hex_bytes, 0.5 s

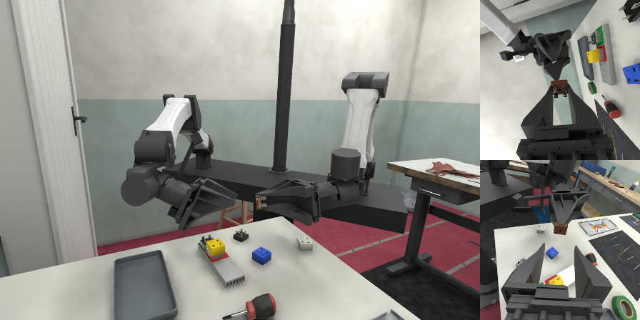R -14 231 540, 91 39 -13, -7 -17 -98, 56. L 55 235 538, -96 8 -27, 12 98 -14, 28. Camera 379, 1 26 97, 100 -2 0

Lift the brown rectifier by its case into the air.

8577EF9557FB82A86F5F9800800801800800800C2B
